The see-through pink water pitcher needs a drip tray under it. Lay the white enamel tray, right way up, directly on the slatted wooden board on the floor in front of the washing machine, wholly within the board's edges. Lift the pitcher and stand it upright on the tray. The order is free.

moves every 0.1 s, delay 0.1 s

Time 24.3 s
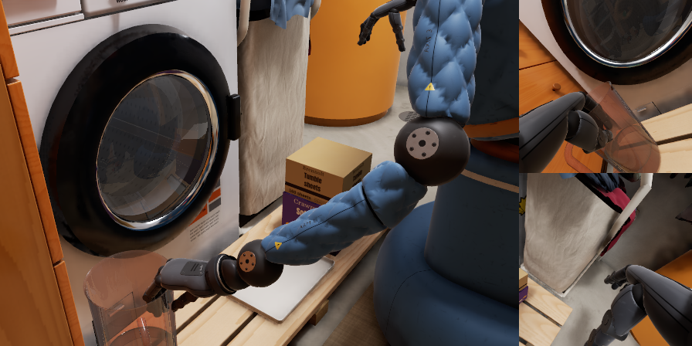C530 R585594597500600500419500559096t517487622i529606623m506607625r482607621e675523613 L462660412467594510590535474000t517457622i525441624m506445624r486439620e556573393

L498478501
L498478501
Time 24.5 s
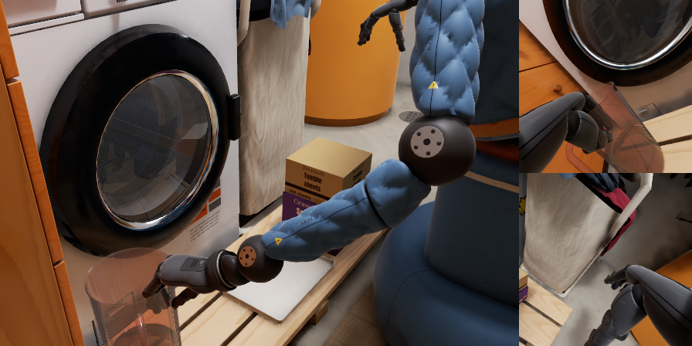C530 R585594597500600500419500559096t517487622i529606623m506607625r482607621e675523613 L462658412467594509590534474000t516459623i524442623m506445624r486438621e557572391

L500477500i499510496m500508496r500505498
L501480500
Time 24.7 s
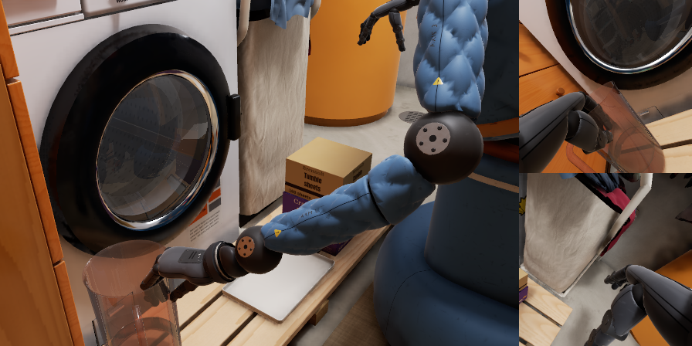C530 R585594597500600500419500559096t517487622i529606623m506607625r482607621e675523613 L461654412467594509590534474000t516458622i524442623m506445624r486438621e558570388

L501484500501500502500
L500490500
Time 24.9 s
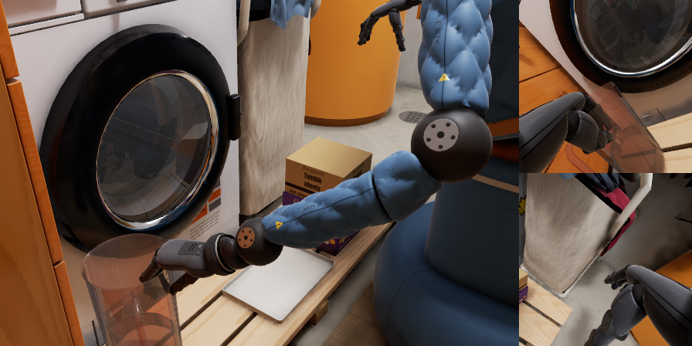C530 R585594597500600500419500559096t517487622i529606623m506607625r482607621e675523613 L461650412467594509590534474000t516459623i524442623m506445624r486438621e559568386

L500494500t505474487
hold
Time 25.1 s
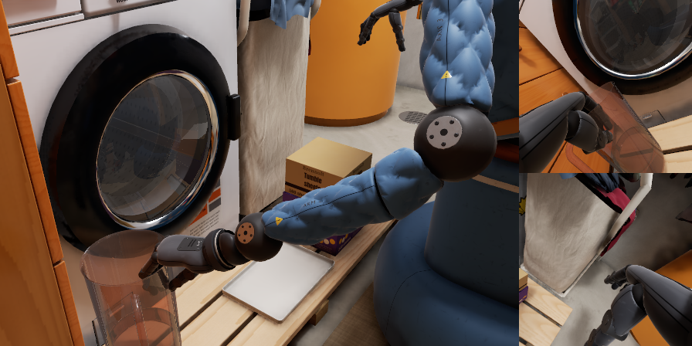C530 R585594597500600500419500559096t517487622i529606623m506607625r482607621e675523613 L461648412467594510590534474000t516458622i525442623m506445624r486438621e559567385

hold
L505496504501502503500
